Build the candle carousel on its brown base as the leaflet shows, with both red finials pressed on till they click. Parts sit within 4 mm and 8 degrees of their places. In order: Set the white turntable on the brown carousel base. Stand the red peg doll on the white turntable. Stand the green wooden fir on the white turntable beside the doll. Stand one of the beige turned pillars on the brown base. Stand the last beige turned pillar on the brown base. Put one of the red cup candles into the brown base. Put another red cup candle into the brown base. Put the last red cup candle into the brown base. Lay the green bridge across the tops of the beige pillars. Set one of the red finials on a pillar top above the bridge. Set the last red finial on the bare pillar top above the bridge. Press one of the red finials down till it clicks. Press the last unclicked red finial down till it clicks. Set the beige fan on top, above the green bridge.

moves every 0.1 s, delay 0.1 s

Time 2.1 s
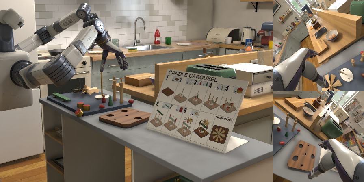C513 R470575680500600500580500560096t515488623i521606624m504606625r487607622l472604602e425562595 L447559795500600500420500440096t515512623i521394624m504394625r487393622l472396602e359547813

hold
R500499500
R500497500
R500495500e500495500 L500501500e499498502
R500492500e501493500 Le499496504
R500490500e501490500 Le499495505
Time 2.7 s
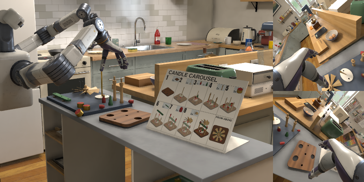C513 R470573680500600500580500560096t515488623i521606624m504606625r487607622l472604602e425560595 L447559795500600500420500440096t515512623i521394624m504394625r487393622l472396602e359546813

R500488500e500488500 Le499494505
R500485500e500485500 Le499493505
R500482500e500483500 Le498492506
R500480500e500481500 Le499491506
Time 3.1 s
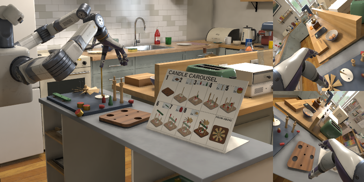C513 R470568680500600500580500560096t515488623i521606624m504606625r487607622l472604602e425554595 L447559795500600500420500440096t515512623i521394624m504394625r487393622l472396602e359543815

R500479500e500479500 Le498491506
R500479500e499478500 Le498490506
R500478500e499476500 Le498491506
R500476500e499476500 Le499490506
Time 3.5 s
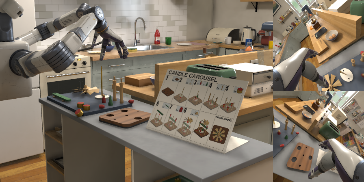C513 R470559680500600500580500560096t515488623i521606624m504606625r487607622l472604602e424546595 L447560795500600500420500440096t515512623i521394624m504394625r487393622l472396602e358540817

R500475500e500475500 Le499489506
R500476500e500476500 Le498489505
R500477500e499476500 Le498489505
R500477500e499477500 Le499490504
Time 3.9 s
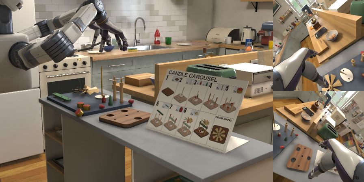C513 R470551680500600500580500560096t515488623i521606624m504606625r487607622l472604602e424538595 L447559795500600500420500440096t515512623i521394624m504394625r487393622l472396602e358536819

R500478500e500478500 Le499490504
R500479500e501479500 Le499489504
R500481500e502482500 Le499488504
R500483500e503484500 L500500500e498488504
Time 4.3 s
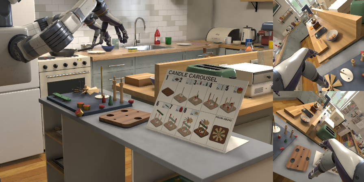C513 R470541680500600500580500560096t515488623i521606624m504606625r487607622l472604602e424527595 L447559795500600500420500440096t515512623i521394624m504394625r487393622l472396602e357531821

R500485500e502486500 Le499490503
R500486500e501487500 Le499493502
R500489500e500490500 L500500500
R500492500e499491500
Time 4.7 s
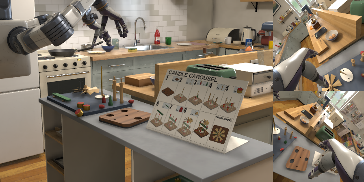C513 R470535680500600500580500560096t515488623i521606624m504606625r487607622l472604602e425523595 L447560795500600500420500440096t515512623i521394624m504394625r487393622l472396602e357528822

R500494500e499493500 L500499500
hold
hold
hold
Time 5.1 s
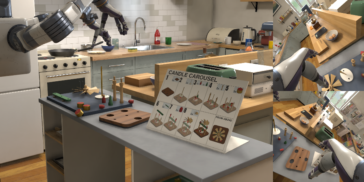C513 R470533680500600500580500560096t515488623i521606624m504606625r487607622l472604602e425521595 L447559795500600500420500440096t515512623i521394624m504394625r487393622l472396602e357527822

B500499500
B500493500
B500484500
B500473500
B500464500
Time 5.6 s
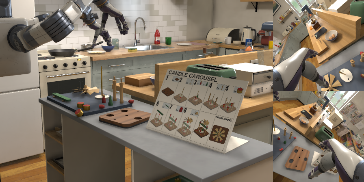C513 R472533678500600500580500560096t515488623i521606624m504606625r487607622l472604602e428521590 L449559792500600500420500440096t515512623i521394624m504394625r487393622l472396602e360527817

B500455500
B500449500
B500443500
B500438500
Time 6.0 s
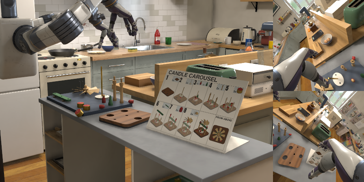C513 R484533661500600500580500560096t515488623i521606624m504606625r487607622l472604602e441521573 L462559775500600500420500440096t515512623i521394624m504394625r487393622l472396602e373527800

B500434500
B500431500
B500431500
B500431500
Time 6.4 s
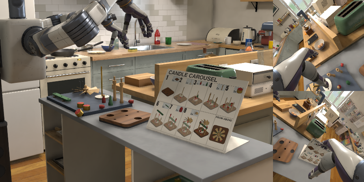C513 R502533638500600500580500560096t515488623i521606624m504606625r487607622l472604602e459521550 L479559752500600500420500440096t515512623i521394624m504394625r487393622l472396602e391527777

B500433500
B501436500
B501441500
B500447500
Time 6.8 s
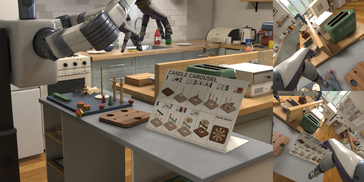C513 R519533615500600500580500560096t515488623i521606624m504606625r487607622l472604602e476521528 L496559730500600500420500440096t515512623i521394624m504394625r487393622l472396602e408527755

B499454500
B500461500
B501471500
B500481500
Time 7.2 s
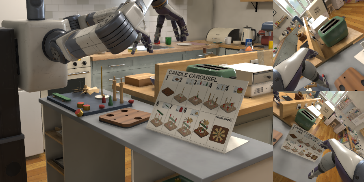C513 R531533600500600500580500560096t515488623i521606624m504606625r487607622l472604602e486521514 L508559714500600500420500440096t515512623i521394624m504394625r487393622l472396602e418527741

B499490500
hold
hold
hold
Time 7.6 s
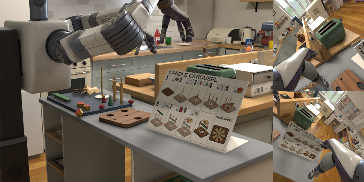C513 R533533597500600500580500560096t515488623i521606624m504606625r487607622l472604602e487521512 L510559712500600500420500440096t515512623i521394624m504394625r487393622l472396602e419527739

hold
hold
hold
hold
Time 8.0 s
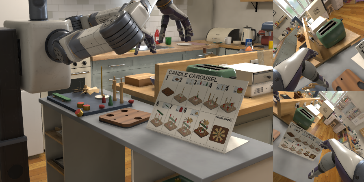C513 R533533597500600500580500560096t515488623i521606624m504606625r487607622l472604602e487521512 L510559712500600500420500440096t515512623i521394624m504394625r487393622l472396602e419527739

hold
hold
hold
hold
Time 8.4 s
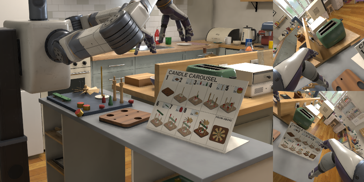C513 R533533597500600500580500560096t515488623i521606624m504606625r487607622l472604602e487521512 L510559712500600500420500440096t515512623i521394624m504394625r487393622l472396602e419527739

Lm500502500
Li498500500m500519499r500511501l500502501
Li496500500m500544485r500542494l502524507
Li495500500m502555462r502563467l506554496
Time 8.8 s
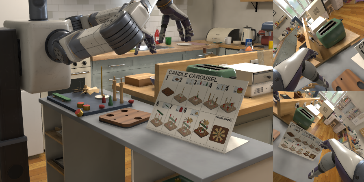C513 R533533597500600500580500560096t515488623i521606624m504606625r487607622l472604602e487521512 L510559712500600500420500440092t515512623i519394624m504416623r487410622l472402605e419527739

Lm502541456r503551448l507561468
Li498500500m502517469r502523457l505539455
Ll501510466
Lm500501494l500499484
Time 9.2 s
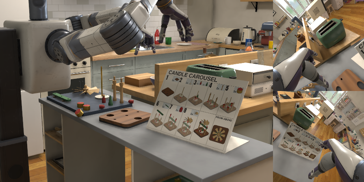C513 R533533597500600500580500560096t515488623i521606624m504606625r487607622l472604602e487521512 L510559712500600500420500440072t515512623i516395624m506456579r490460571l479462566e419527739

Lm500500496r500500498
L498502504m500500497r500499496l501500496
L495504510499501499500r500500498
L490509521498503499500r500500498
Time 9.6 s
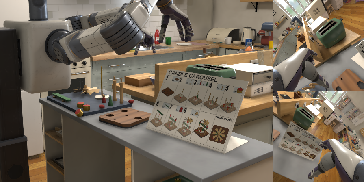C513 R533533597500600500580500560096t515488623i521606624m504606625r487607622l472604602e487521512 L509560713500600500420500440072t515512623i515394624m506456575r490460568l479461560e418528740

L483514533498504498500r500500498
L478518543497505498500
L476519548496506497500
L476520549496507497500e454517519
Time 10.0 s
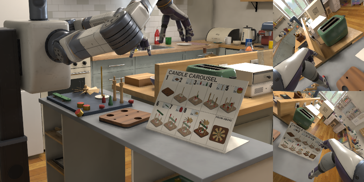C513 R533533597500600500580500560096t515488623i521606624m504606625r487607622l472604602e488521512 L502566728503600495416500445072t515512623i515394624m506456575r490460566l479461559e404535749

L475520549496507498500e454515516
L476520549496506498500e456513512
L476521549496506498500
L476521549496506498500
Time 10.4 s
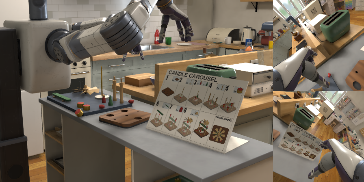C513 R533533597500600500580500560096t515488623i521606624m504606625r487607622l472604602e488521512 L493573745505599490412500452072t515512623i515394624m506456575r490460566l479461559e390539753

L476520550496506498500
L476520549496506498500
L476520549496506498500
L476521549496506498500
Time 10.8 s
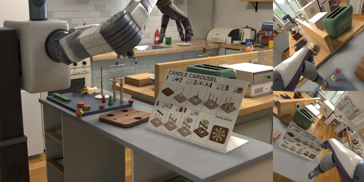C513 R533533597500600500580500560096t515488623i521606624m504606625r487607622l472604602e488521512 L482583767507598483408500461072t515512623i515394624m506456575r490460566l479461559e376546755

L476521549496506498500
L476521548496506498500e493507499
L476521547496506498500
L475522542496506499500
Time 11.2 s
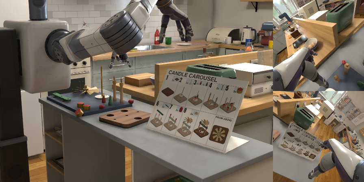C513 R533533597500600500580500560096t515488623i521606624m504606625r487607622l472604602e487521512 L473591786508597477405500469072t515512623i515394624m506456575r490460566l479461559e373550754

L474525533496506499500
L473528521496506499500
L472530510496506499500
L471533496496506499500
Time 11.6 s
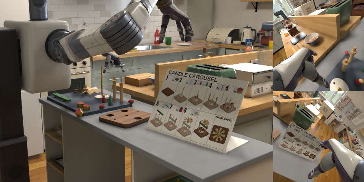C513 R533533597500600500580500560096t515488623i521606624m504606625r487607622l472604602e487521512 L462601795507595470403500477072t515512623i515394624m506456575r490460566l479461559e373555754

L469537485496506499500
L469538478496506499500
L470538476496506500500
L478533480496505500500e480507495
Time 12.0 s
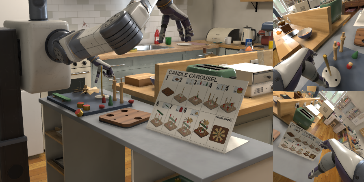C513 R533533597500600500580500560096t515488623i521606624m504606625r487607622l472604602e488521512 L450616788505594465401500485072t515512623i515394624m506456575r490460566l479461559e362561752

L488527486
L496518494
hold
L500501500
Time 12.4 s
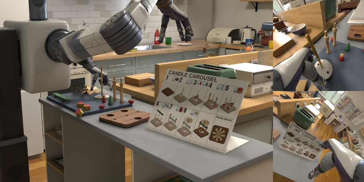C513 R533533597500600500580500560096t515488623i521606624m504606625r487607622l472604602e487521512 L447624784504593463401500488072t515512623i515394624m506456575r490460566l479461559e359563751

hold
hold
L500503500
L500507499
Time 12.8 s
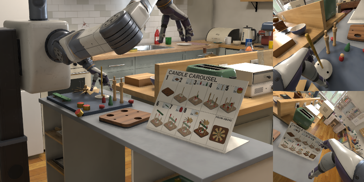C513 R533533597500600500580500560096t515488623i521606624m504606625r487607622l472604602e487521512 L447624784504593463401500487072t515512623i515394624m506456575r490460566l479461559e359563751

L501513498
L501516498
L501517498
L500515498
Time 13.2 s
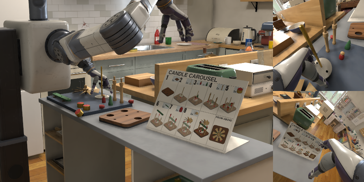C513 R533533597500600500580500560096t515488623i521606624m504606625r487607622l472604602e487521512 L447629783504593463401500488072t515512623i515394624m506456575r490460566l479461559e360564750

L500511498
L500507499
hold
hold
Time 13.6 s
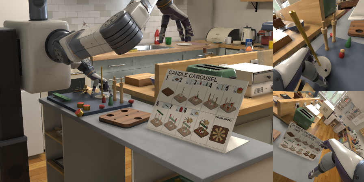C513 R533533597500600500580500560096t515488623i521606624m504606625r487607622l472604602e487521512 L447633783504593463401500487072t515512623i515394624m506456575r490460566l479461559e361567750

hold
Lt500495501i500504501
hold
Lt500494501i500505501
Lt500493501i500508501
Lt500494500
Lt500495500i500505500
Lt500496500i500499500
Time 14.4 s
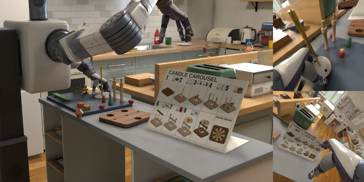C513 R533533597500600500580500560096t515488623i521606624m504606625r487607622l472604602e487521512 L447633783504593463401500487057t515502624i516404625m506456575r490460566l479461559e361567750

Lt500494501i500507501m500500499
Lt500486502i500516502m500500497r500500497l500500498
Lt500480501i500524501
Li501522501m500500497r500500497l501500497
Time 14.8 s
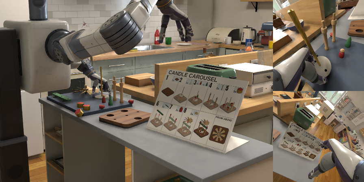C513 R533533597500600500580500560096t515488623i521606624m504606625r487607622l472604602e487521512 L447633783504593463401500487055t515501625i515405626m506456573r490460564l479461558e361567750

Lt500479501m500500497r500500497
Lm500500497l501499498
Lm500500497r500500497l500500498
Lt501480500m500500497l500500498
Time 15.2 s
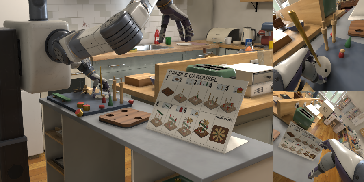C513 R533533597500600500580500560096t515488623i521606624m504606625r487607622l472604602e487521512 L447633783504593463401500487054t515500625i516406626m506456569r490460561l479460555e361567750

Lm500500497r500499497l500500498
hold
L500500500m500500497r500499498l500499498
L500497500
L500491499m500499498r500499498
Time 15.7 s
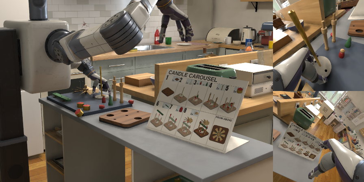C513 R533533597500600500580500560096t515488623i521606624m504606625r487607622l472604602e487521512 L447633783504593463401500487054t515500625i516406626m506456565r490459558l478460552e361566750

L499485498500501500500t500482500i501521500m500499498l500499499
L498477496500502499500
L495472489500505500500t502483499r500498499l500499499
L491471479500508500500
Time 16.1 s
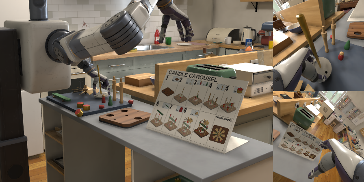C513 R533533598500600500580500560096t515488623i521606624m504606625r487607622l472604602e487521512 L447626782504593463401500489048t515495625i516410626m506455562r490459556l478459551e358563750

L487471466500513500500
L484473457500517500500e476482499
L484474451499520501500
L487476451499520501500
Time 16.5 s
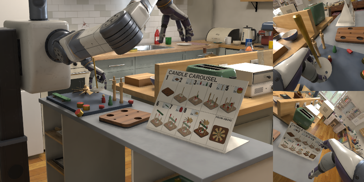C513 R533533597500600500580500560096t515488623i521606624m504606625r487607622l472604602e487521512 L441615768497593464400500508048t515496625i516410626m506455562r490457556l478458551e349557750

L494480450499520501500
L503487452500520501500
L514494452499520501500
L523500453499520501500
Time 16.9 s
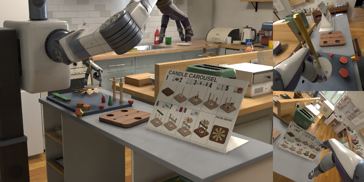C513 R532533597500600500580500560096t515488623i521606624m504606625r487607622l472604602e487521512 L439608748486593466406498535048t515496625i516410626m506455562r490457556l478458551e349556750

L531506455500520501500e541515505
L537510455500520500500e549515504
L541511455500520500500
L541512454500520500500
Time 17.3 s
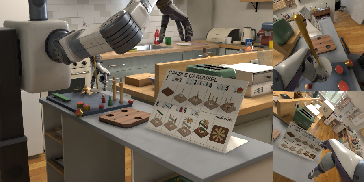C513 R533533597500600500580500560096t515488623i521606624m504606625r487607622l472604602e487521512 L451611730476593471419498559048t515496625i516410626m506455562r490457556l478458551e368562752

L541512455500519500500
L540512455500519500500
L540511455501519500500t503481499i500518499r499500500e563511483
L540512454501520500500e564508478
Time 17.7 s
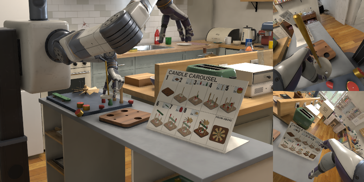C513 R533533597500600500580500560096t515488623i521606624m504606625r487607622l472604602e487521512 L467616713469593479438497579048t515496625i516410626m506455562r490457556l478458551e392569747

L540512454501520500500e565505473
L538513457501518500500e560504469
L531514465501515500500
L521516476500511500500
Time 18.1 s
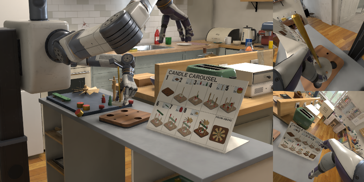C513 R533533597500600500580500560096t515488623i521606624m504606625r487607622l472604602e487520512 L483621696464593489461496592048t517496625i515411626m506455562r490457556l478458551e416571735

L510515488t500480499i501516500
L503512496
L500507501
hold
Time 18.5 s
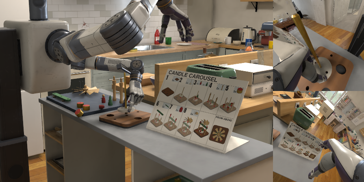C513 R533533597500600500580500560096t515488623i521606624m504606625r487607622l472604602e487521512 L487626691463592491468496595048t516496625i515411626m506455562r490457556l478458551e420573731

hold
hold
L501501498502501501500
L502502497503501503500
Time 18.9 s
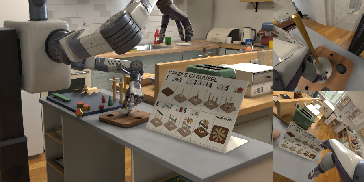C513 R533533597500600500580500560096t515488623i521606624m504606625r487607622l472604602e487521512 L487627691463592491467496594048t516496625i515411626m506455562r490457556l478458551e421573731

L503504497503501503500
L502507498502500502500
L501509499502500501500
L500509500
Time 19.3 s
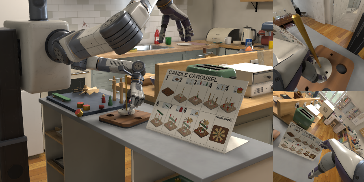C513 R533533597500600500580500560096t515488623i521606624m504606625r487607622l472604602e487521512 L487629690460591495469492595048t516496625i515411626m506455562r490457556l478458551e423573728

L500507500
L500504500
L500502500
hold
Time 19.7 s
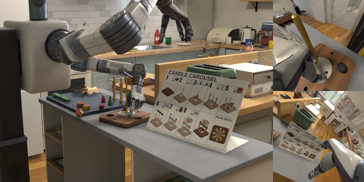C513 R533533597500600500580500560096t515488623i521606624m504606625r487607622l472604602e487521512 L487631690460591496469491594048t516496625i515411626m506455562r490457556l478458551e423574728

hold
Lt500485500i501513500
Lt500495500i500504500
Lt500501500i500499500
Lt501504500i500497500
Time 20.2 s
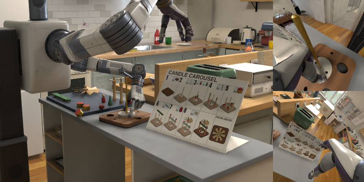C513 R533533597500600500580500560096t515488623i521606624m504606625r487607622l472604602e487521512 L487632690460591496469491594049t516496625i515410626m506455562r490457556l478458551e423574728

Lt500506500i500495500
Lt500512499i500491500m500501505r500502504l501501504
Lt499509499i500491499m500502507r500501504l500501503
Lt499506499i500494499m500501508r500502507l501502505
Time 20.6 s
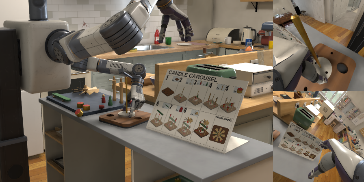C513 R533533597500600500580500560096t515488623i521606624m504606625r487607622l472604602e487521512 L487632690460591496469491595063t516506625i515401626m506456565r490458558l478459553e423574728

Lm500500506l500501503
Lm500500505r500500504l500500503
Lm500500503r500500502l500500503
Lr500500502l501500502
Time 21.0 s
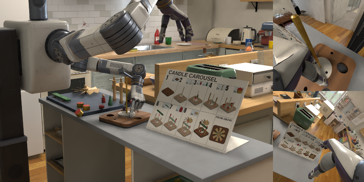C513 R533533597500600500580500560096t515488623i521606624m504606625r487607622l472604602e487521512 L487632690460591496469491594067t515509624i515398625m506457573r490459564l478460557e423574728

hold
Lr500500501l501500501
Lr500500501
hold
L501498500
L501494500
L502487500
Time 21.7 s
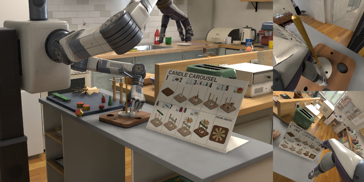C513 R533533597500600500580500560096t515488623i521606624m504606625r487607622l472604602e487521512 L488631690460591496469491595067t515509624i515398625m506457574r490460566l479460559e424573728

L503480501500499500500
L503476503500495500500
L501476505499490499500e491490514
L499479506499486499500
